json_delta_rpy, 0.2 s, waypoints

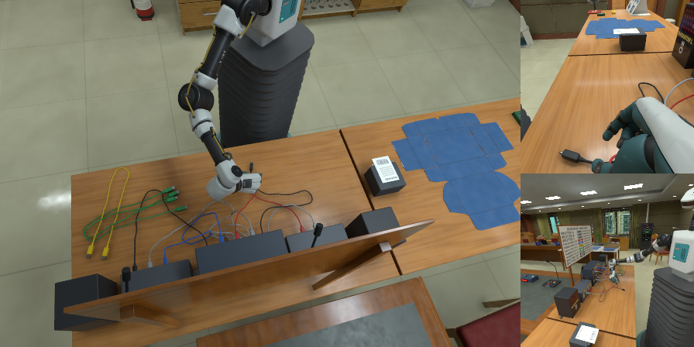R 328 -404 77, -41 46 -79, 74 67 0, 14, tips 15 26 124, 15 68 125, 7 43 74, -10 40 66, -21 39 60. Base. Camera 699 -850 1231, -27 37 -89, 70 71 8

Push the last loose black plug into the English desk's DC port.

{"arm": {"position": {"x": -5.9, "y": 6.2, "z": -5.8}, "rotation": {"roll": 0.0, "pitch": 0.1, "yaw": 0.0}, "thumb": {"thumb_x": -0.3, "thumb_y": 0.3, "thumb_z": 0.0}, "index": {"index_x": -0.6, "index_y": 0.4, "index_z": -0.1}, "middle": {"middle_x": -0.1, "middle_y": 0.1, "middle_z": 0.2}, "ring": {"ring_x": 0.0, "ring_y": 0.0, "ring_z": 0.1}, "little": {"little_x": 0.2, "little_y": 0.0, "little_z": 0.0}}}
